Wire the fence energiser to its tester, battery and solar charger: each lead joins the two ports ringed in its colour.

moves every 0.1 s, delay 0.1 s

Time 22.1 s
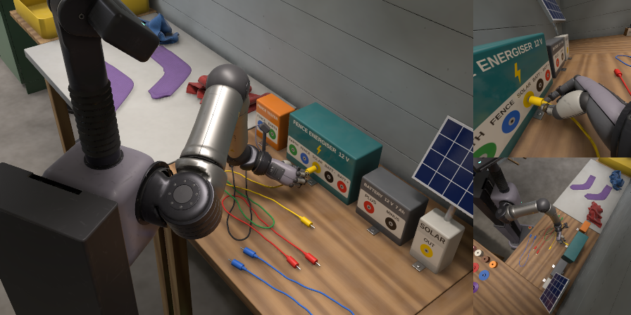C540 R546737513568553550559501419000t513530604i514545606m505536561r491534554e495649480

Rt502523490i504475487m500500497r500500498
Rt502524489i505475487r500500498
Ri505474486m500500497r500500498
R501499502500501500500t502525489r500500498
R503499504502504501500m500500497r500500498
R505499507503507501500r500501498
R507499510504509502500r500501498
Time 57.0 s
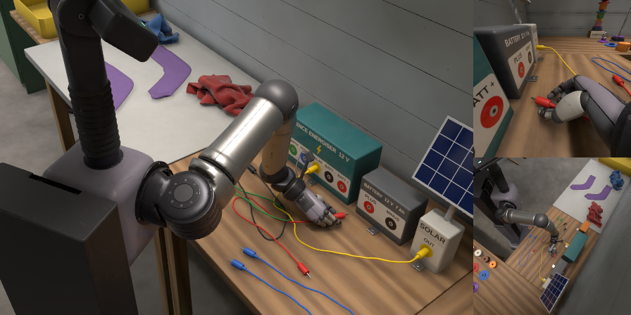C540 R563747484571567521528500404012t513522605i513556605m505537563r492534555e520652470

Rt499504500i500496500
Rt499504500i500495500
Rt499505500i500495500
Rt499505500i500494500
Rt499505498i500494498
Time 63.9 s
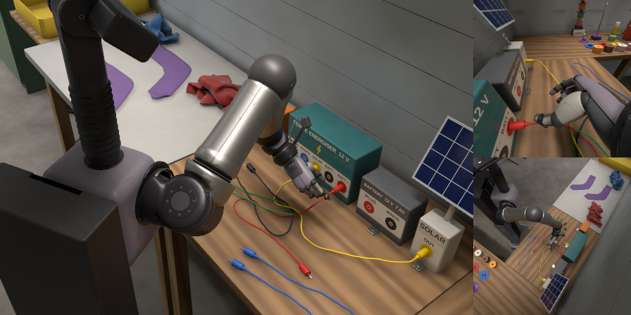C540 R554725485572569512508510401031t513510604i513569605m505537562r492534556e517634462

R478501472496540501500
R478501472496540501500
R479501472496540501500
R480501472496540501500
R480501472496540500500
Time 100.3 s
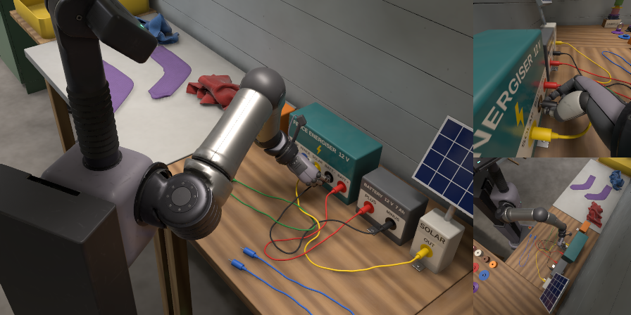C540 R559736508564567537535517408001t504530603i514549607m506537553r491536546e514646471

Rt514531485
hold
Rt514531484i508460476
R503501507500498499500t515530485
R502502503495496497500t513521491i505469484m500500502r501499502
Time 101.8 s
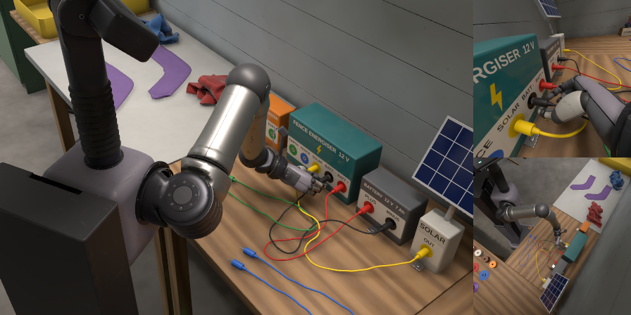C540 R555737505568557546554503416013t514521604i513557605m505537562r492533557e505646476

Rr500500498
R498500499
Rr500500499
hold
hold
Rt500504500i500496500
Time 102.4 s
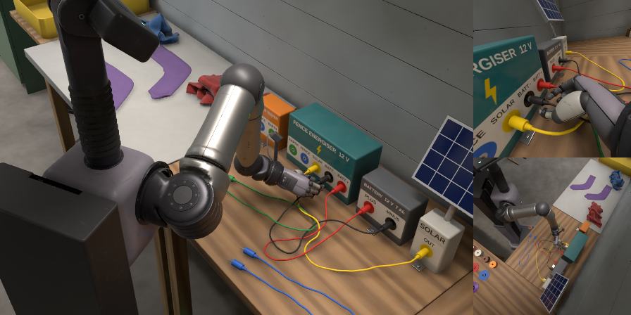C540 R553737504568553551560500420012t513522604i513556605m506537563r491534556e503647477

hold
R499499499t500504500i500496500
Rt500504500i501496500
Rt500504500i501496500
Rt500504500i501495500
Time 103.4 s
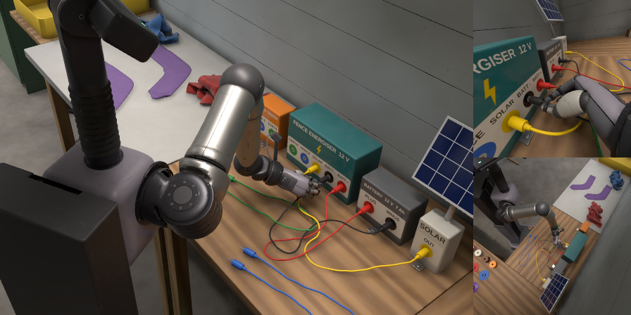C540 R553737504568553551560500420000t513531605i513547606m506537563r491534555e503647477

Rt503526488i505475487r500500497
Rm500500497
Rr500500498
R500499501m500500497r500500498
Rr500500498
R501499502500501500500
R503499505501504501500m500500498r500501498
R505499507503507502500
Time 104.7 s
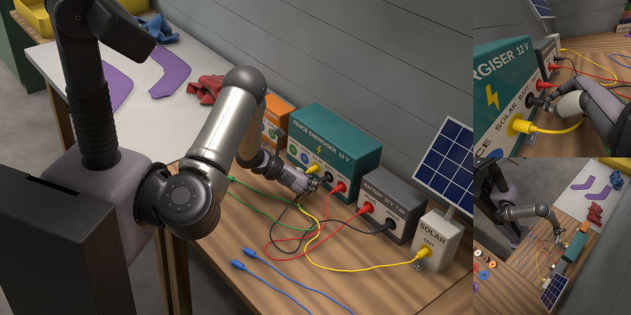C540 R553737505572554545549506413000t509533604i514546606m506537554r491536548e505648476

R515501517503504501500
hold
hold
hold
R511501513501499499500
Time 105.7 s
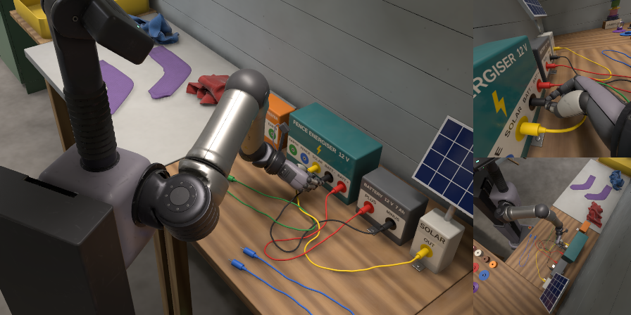C540 R554736506575553540541509409000t508537603i513550606m506537554r491536547e507649476

R504502500497490497500t505480502i500512499m500500504r500498506
R500499496497490497500t504474502i499519499m499499507r500499505
R494489491497492498500t504474501i500522500r500500505
R485477484498494499500t501487500i500513499m500500504r500500505
R477465482498489499500t500496500i500503500r500500503
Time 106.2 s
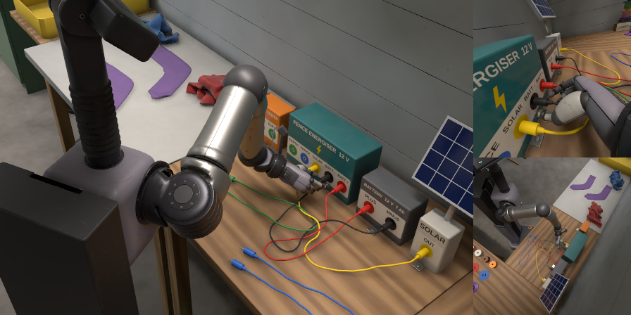C540 R555736506572553545550506414026t513513605i513566605m505536560r491534553e504647477

R474463482498481498500
R477472485497472498500t500501500m500500501r500500499
R482482489497466498500t500501500i500499500
R485491492496462499500i500499500
R486495493496460499500
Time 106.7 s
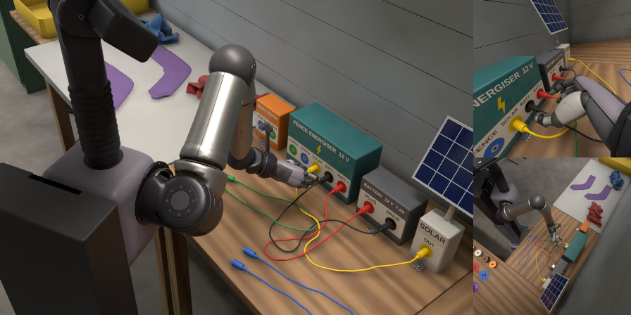C540 R547725501562553559568502427031t513509604i513569605m506536562r491534556e498633471

R486497494496460499500
R486497495496460499500
R486497496496459499500
R486497497496459499500
R486497497496459499500
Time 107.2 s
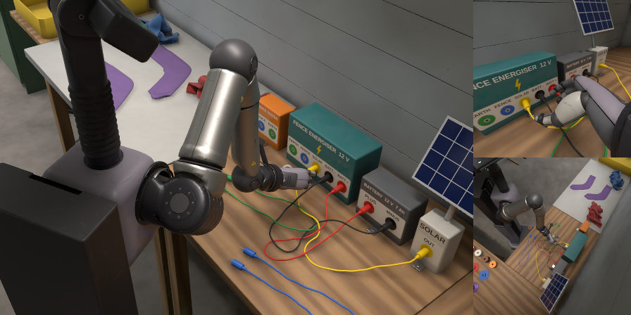C540 R540723499522556580597497476030t513510604i513569605m505536563r491534555e499629467

R486497497497459499500e520498489
R486496497497459499500e518499490
R485496498497459499500
R485497498496459499500
R485497498496459499500
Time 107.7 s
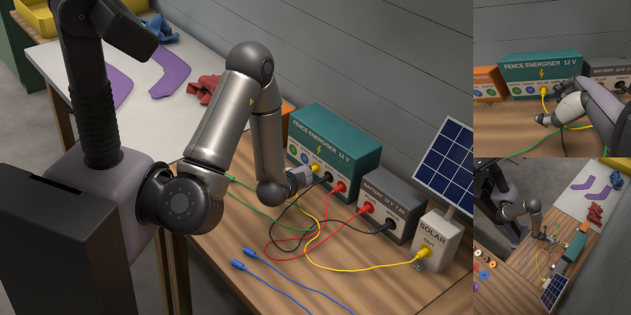C540 R534722498479560577595496530030t513510604i513569605m505536563r491534555e507628463

R486497499496459498500
R486496499496459498500e505504500
R486496499496459498500e502506504
R485496500496459498500
R485497500496461498500
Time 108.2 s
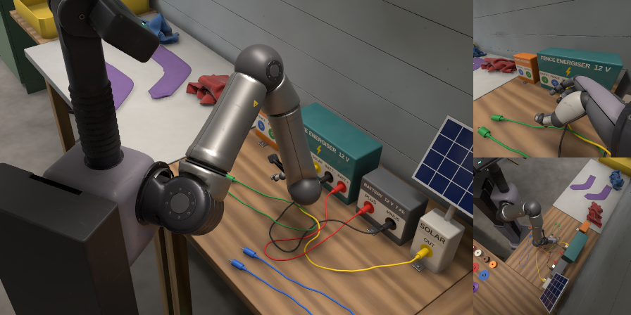C540 R528721497444564553566496575030t513510604i513569605m505536563r491534555e510629462

R486497500496463499500
R488498500496470499500
R491498500497477499500
R494498500
hold
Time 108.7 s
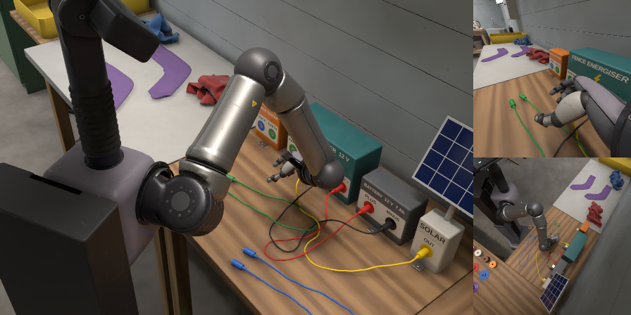C540 R523720496428567519526500597030t513510604i513569605m505536563r491534555e510632465

R498499500500497500500
R498499500
hold
hold
hold
B501506495
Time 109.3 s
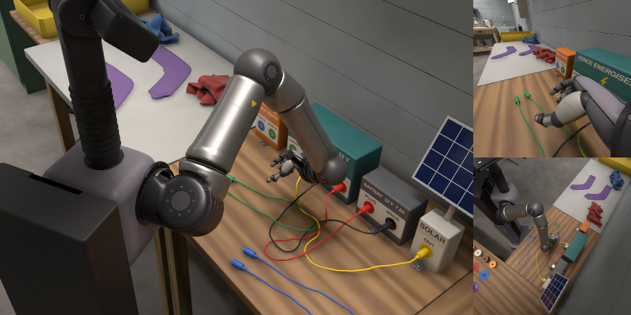C540 R522720496427567514519500598030t513510604i513569605m505536563r491534555e510632465

B504516486
B508528476
R496499502 B512539468
B514548460
B517556453
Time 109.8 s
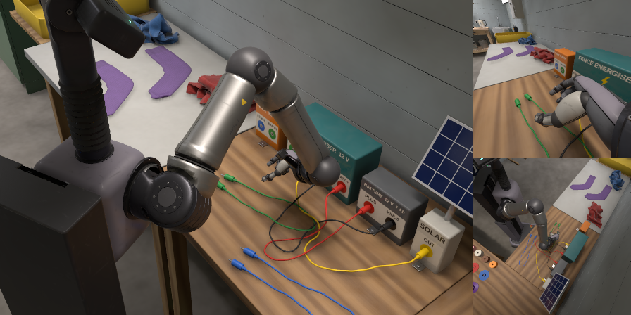C540 R520720497428567518524500597030t513510604i513569605m505536563r491534555e504632468

B519560449
B520563446
B520564445
B520563446
B518560450
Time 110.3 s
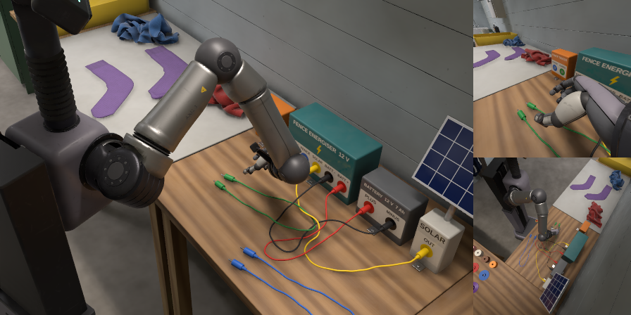C540 R509720504433567532543500590030t513510604i513569605m505536563r491534555e489632477

B516554455
B514546461
B511537468
B508526477
B504515487
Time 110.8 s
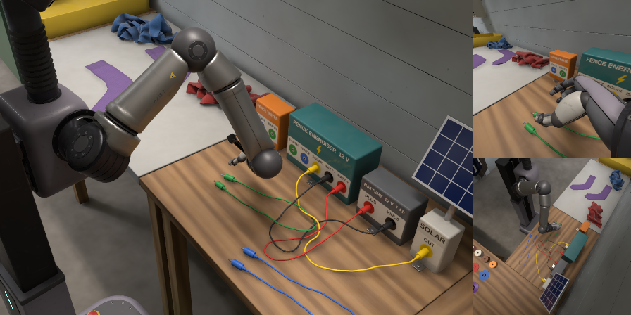C540 R502720510438567541556500583030t513510604i513569605m505536563r491534555e478632487

hold
hold
hold
hold
hold
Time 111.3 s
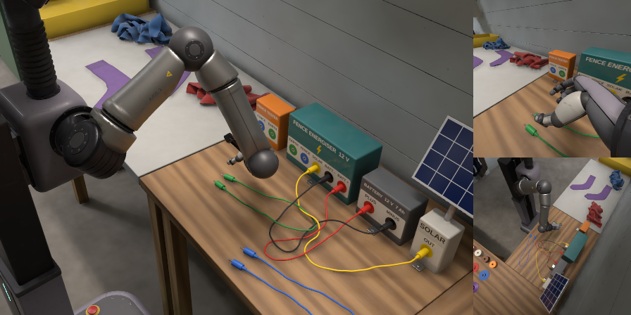C540 R501720511440567544559500581030t513510604i513569605m505536563r491534555e477632489

R501507502t500503500i500497500
R504516503500499500500t500505500i500495500
R507530504500498500500i500495500
R510539506500497500500t500504500i500495500
R510540506500497500500
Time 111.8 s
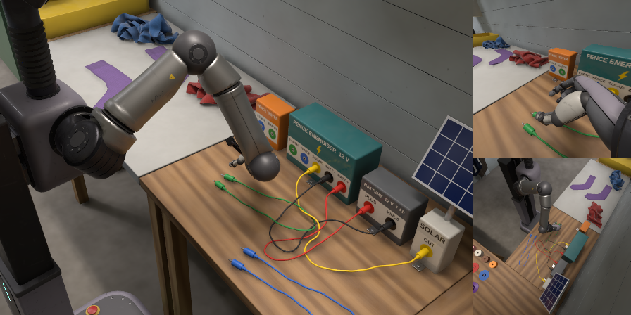C540 R502724512439567543558500582024t513514604i513564605m505536563r491534555e479636489

R508533505t500511498i501489498m500500498r500500498
R505521503500498499500t500503500i500496500m499500500r501500500
Rt500499500i500502500r500500501
R500504501m500500501
hold
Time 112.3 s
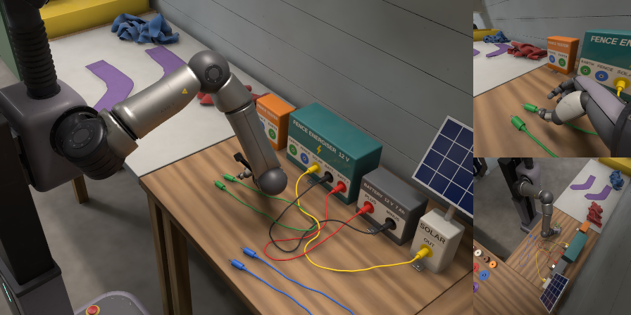C540 R505736514438567541555500584015t513519604i513558605m505536562r492534555e485646489

hold
R499499500
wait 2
R491508506500499500500
R484516513500498500500
R478524517
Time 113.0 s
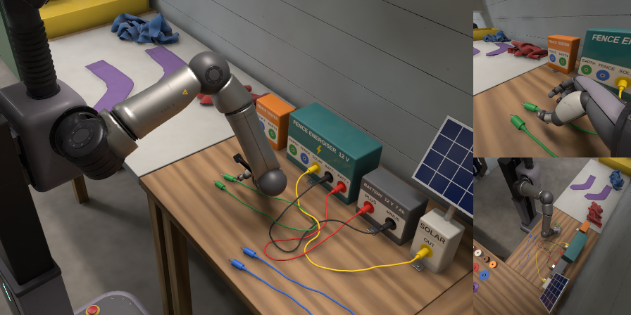C540 R504737514438567541555500584019t513517604i513561605m505536562r491534556e485647490

R477526517499498500500
R482523513
R487518508
R493511504500499500500
hold
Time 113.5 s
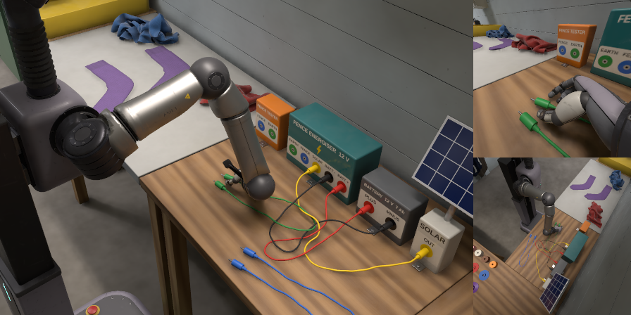C540 R498746519437567539553500585019t513517604i513561605m505536562r491534556e485652493

R498502501
hold
hold
Rt499504500i499497500
hold
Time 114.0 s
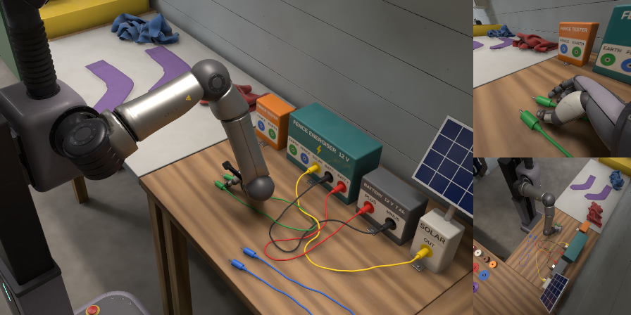C540 R497747520437567539552500585019t513517604i513561605m505536562r491534556e485653493

Rt499505500i500496500
Rt499504500i500496500
Ri500496500
Rt499504500i500496500
Rt499504500i500495500
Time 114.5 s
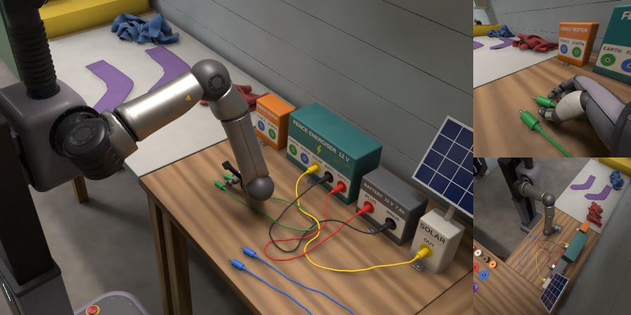C540 R497747520437567539552500585012t513522604i513558605m505536562r491534556e485653493

Rt499504500i500495500
Rt499504500i500495500
Rt499504500i500494500
Rt499505500i500494500
Rt499504499i500494499
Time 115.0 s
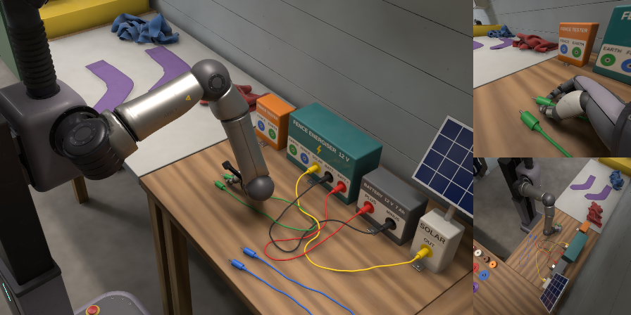C540 R497747520437567539552500585006t513527605i513553606m505536562r491534556e485653493

Rt500515495i502484494m500500498r500500498
Rt502524491i505476490m500500497
Rt502526489i505474488r500500497
Rm500500497
Rr500500498
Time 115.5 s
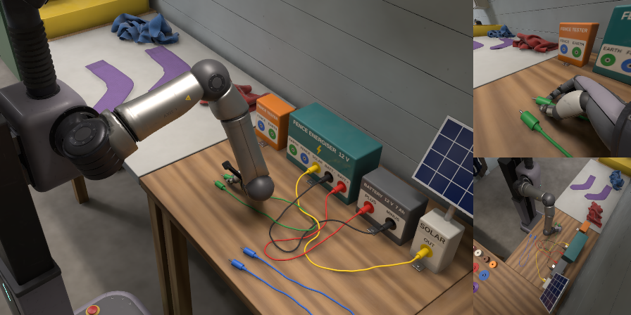C540 R497747520437567539552500585003t513528605i513550606m505537560r491534553e485653493

Rm500500497r500500498
hold
Rm500500497r500500498
hold
Rm500500498r500501498
hold
Rm500501498r500501498
hold
R499499500500501500500
R501492501500504500500
R504482501500508500500
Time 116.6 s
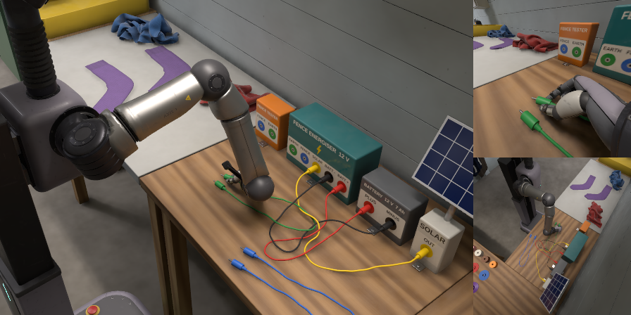C540 R497747520437567539552500585003t514528605i513550606m505538553r491535548e485653493

R509467502500516500500t502522491i504478490r500501499
R512458501500522500500t502515495i503484494
R514459501500528500500t502512496i502487496
R513467502500531500500
R512480502500533500500
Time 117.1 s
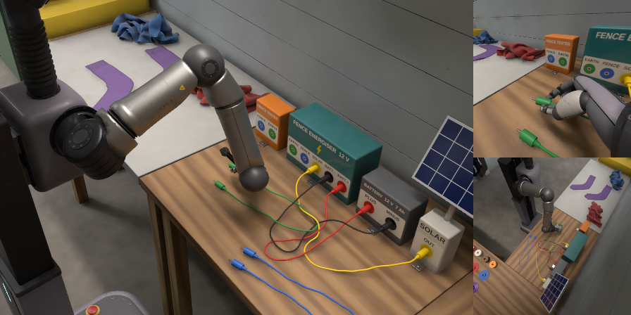C540 R501736521446567551569500572004t513528605i514551606m505538553r491536547e481642491

R511489502500534500500i502486495
R511495502500534500500e487487505
R511497502500534500500
R511498502500534500500
R510499502499535500500
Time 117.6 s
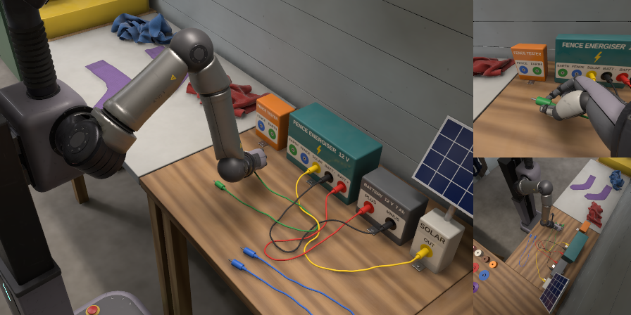C540 R507731522474567570594500535004t513528605i513551606m505538553r491536547e476634491

R510499502499535500500
R510498503499535499500
R510498503500535499500
R510498503500535499500
R510498503500535500500e481499515
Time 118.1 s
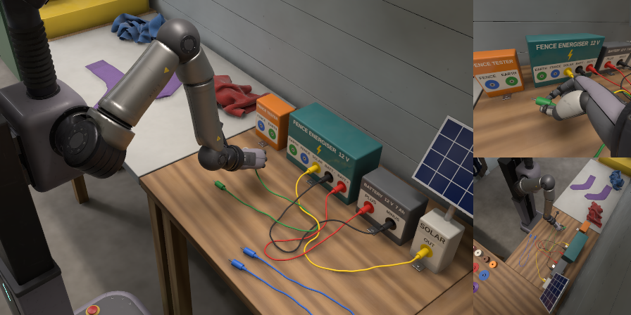C540 R513730523508567574599500490004t513528605i514551606m505538553r491536547e469632498

R511498504500535500500e488498509
R511498505500535500500e495499504
R511499505500535500500e499502503
R511500505500535500500e501506504
R512502506500534500500e500511508
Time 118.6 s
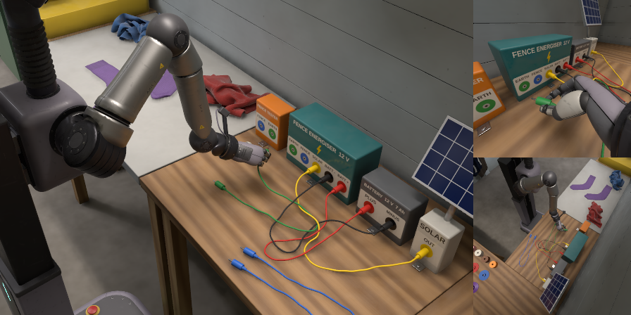C540 R519730525540567563584499446004t513528605i514551606m505538553r491536547e464631502

R517511512500530501500
R522519517500524501500
R524520519500517501500t503514496
R522515517
R515508511
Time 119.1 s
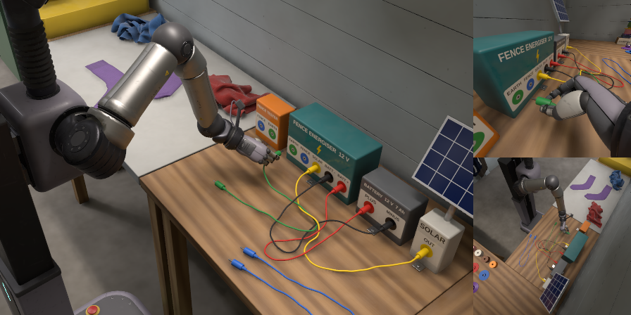C540 R527734529560567543559500419004t513528605i514551606m505538553r491536547e466639506

hold
R502500502501501499500
hold
hold
R499499500500500500500
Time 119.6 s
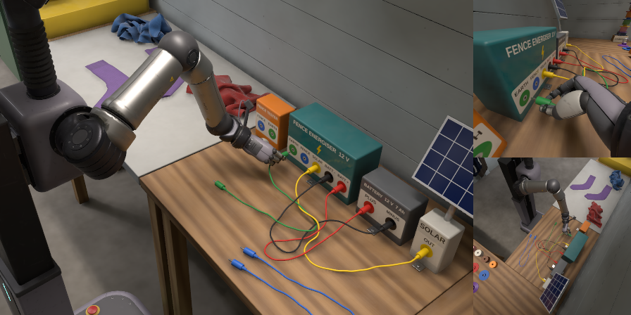C540 R530736532562567541555500417004t514528605i514551606m505538553r491536547e468643507

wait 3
R502499502500498500500
R505500505500496500500
R506500506500495500500
R506499506
R505499505
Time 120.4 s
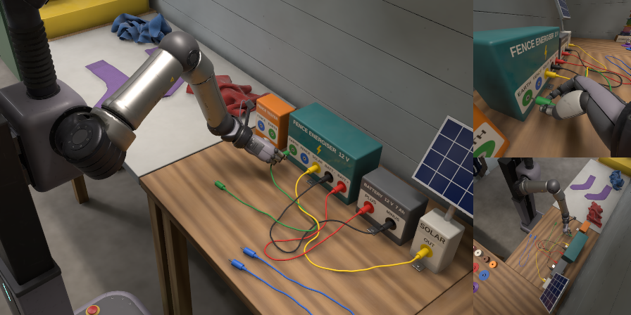C540 R532737533561567543558500418004t514528605i514551606m505538553r491536547e468644507

R504499504
hold
hold
hold
Rt503516495i502485495
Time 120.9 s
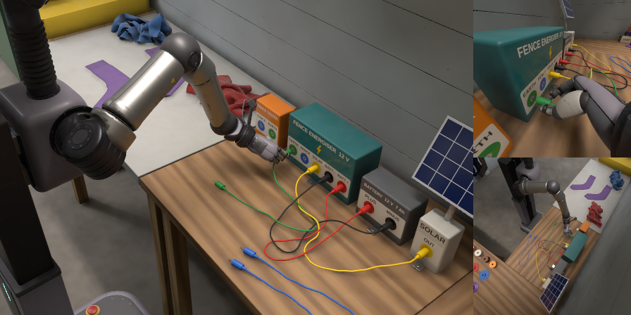C540 R533736534560567544559500419004t513528605i514551606m505538553r491536547e469644506

Rt504519493i503483493
Rt504521492i503480492
Rt504522491i503478490
Rt501524490i501475489
Rt502525489i501474488
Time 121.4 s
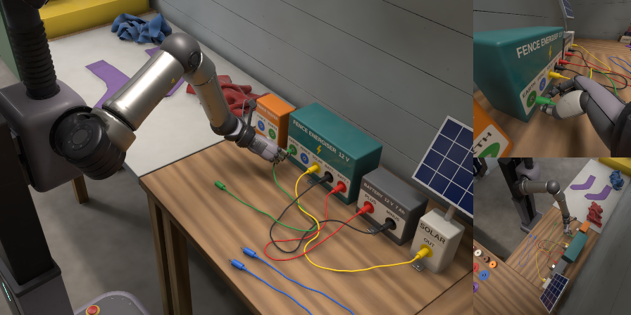C540 R533737534560567544559500419003t514528605i517551606m505538553r491536547e469644506

Rt502522491i503477490
Rt502515495i502484494
R501499502t502517494i503482493
R503499504500501500500
R505499507502503502500t503521492i503478491
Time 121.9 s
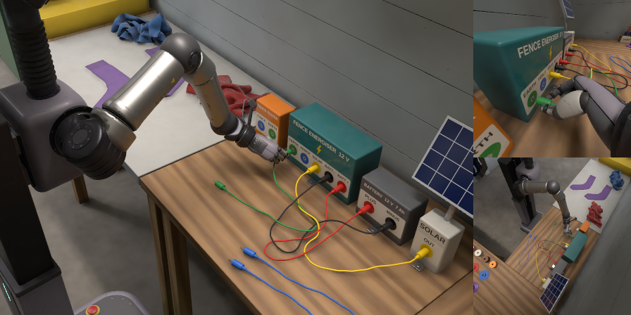C540 R533736534560567544559500419004t512528605i514551606m505538553r491536547e469644506

R507499511506507505500t504524490i503475488
R512499516512513509500t504528488i505472486
R515499519517518512500t505530485i506469483
R514498518515516510500t507533483i507466481
Rt510533482i508465479
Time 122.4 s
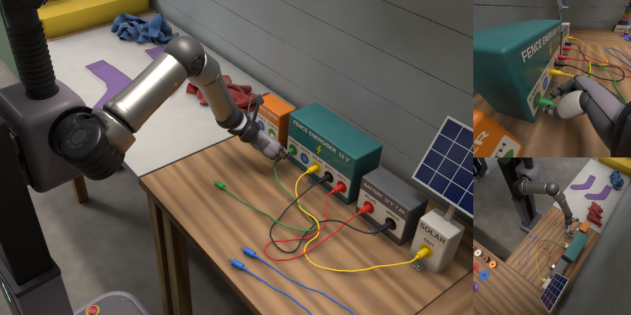C540 R536736537560567543549512413002t507530604i513551606m505538553r491536547e473646504

Rt511532483i507464479
hold
hold
hold
R502501506499497499500i507464479
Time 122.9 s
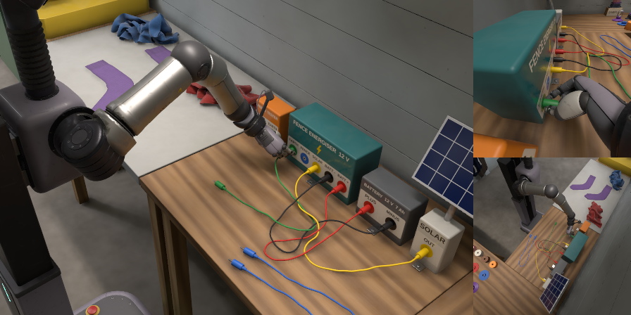C540 R538736538560568542539521410000t504532603i513552606m505538553r491536547e475647502

R502502503497495497500t510520492i504475488m500500502r500499502
R501502501495493496500t509497500i501498497m500500504r500498505
R500500498494492496500t508480502i499514499m500498507r500499506
R495490494t508477501i499517499m500499507r500498506
R488477488497495497500t506476501i499517500r500499506
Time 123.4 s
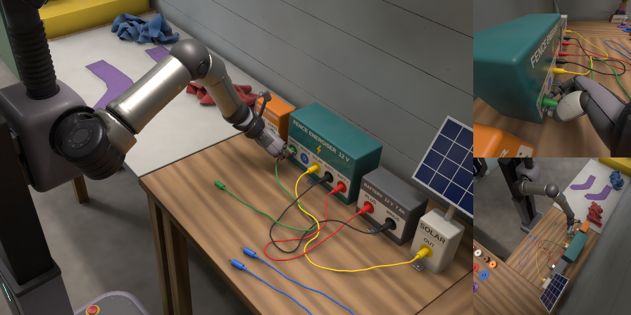C540 R538736538559568543546515412011t509525603i513559605m506536558r491535552e474646503

R480467482499490497500t506482500i499507500m500501503
R473465476499483497500t502493499i500501500r500500501
R472473474499474497500t499502500i500498500
R473485474499467497500t498505500
R476496475499463498500
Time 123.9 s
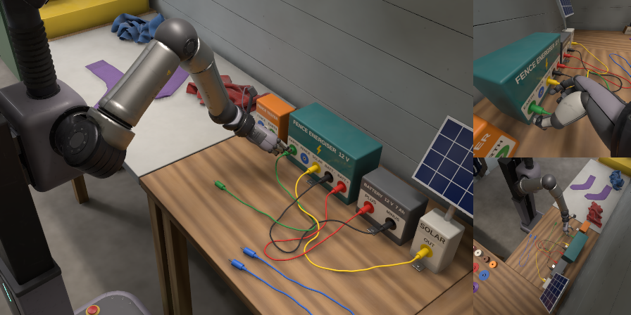C540 R530725531553566553563511423035t514506604i513569605m505537562r491534556e468633499

R476501478500461498500
R476503479500460498500
R476502481500459498500
R476501482500459498500
R476501482501459497500
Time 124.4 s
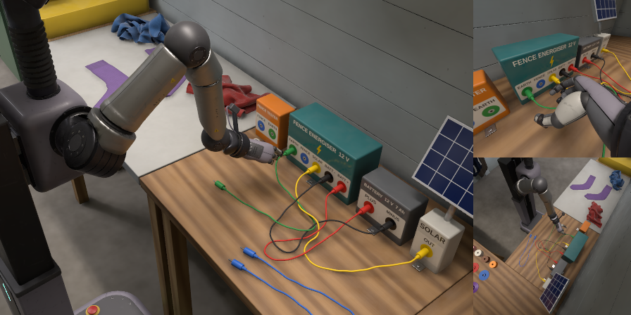C540 R521725523522566572593508464031t513509604i513569605m505537563r491533556e476627482

R477501482501459497500
R477501481501459497500
R477501481500459497500e512510438
R477501482500459496500
R477502482499459496500
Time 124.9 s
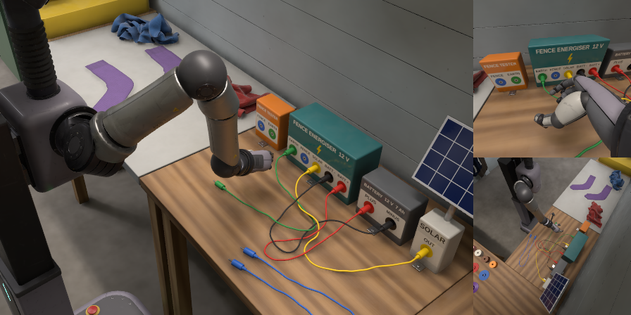C540 R512726515484565575598505517031t513509604i513569605m505537563r491533556e484629457

R477504481499460496500e503512462
R475512478499464496500
R473521477499469497500
R474527480499478498500
R478527484
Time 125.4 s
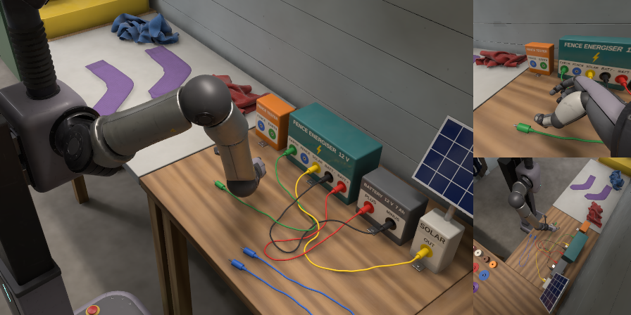C540 R502730507455567559579500561031t513509604i513569605m505537563r491533556e486634444

R485519490
R492510495500497500500
R496504498
hold
hold
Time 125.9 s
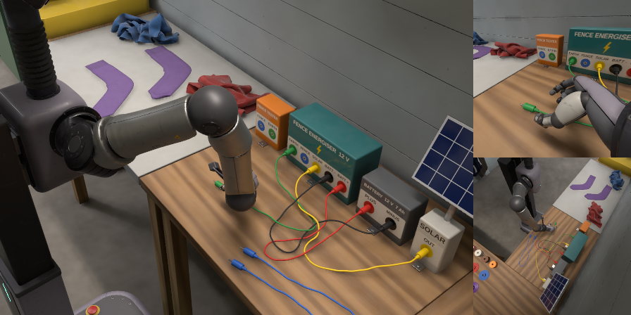C540 R497736503450567555574500567031t513509604i513569605m505537563r491533556e489639443

hold
hold
R493508509t500505500i500495500
R486517516500499500500
R481524522t500505500i500495500e513527500
R481526522t500504500i500495500
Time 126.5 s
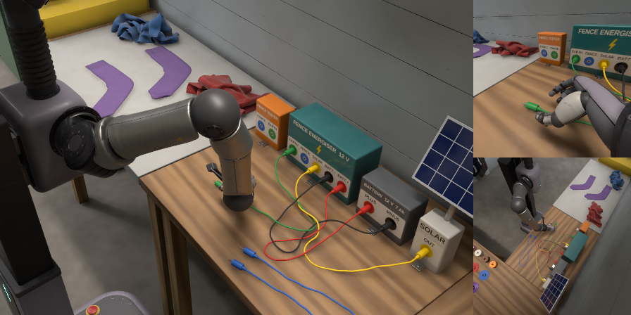C540 R495739506449567555574500568025t513513604i513564605m505537563r491533556e490641444

R485523517t500504500i500495500
R490518511i500496500
R494511506t500503500i500496500
Rt500503500i500496500
Rt500503500i500496500
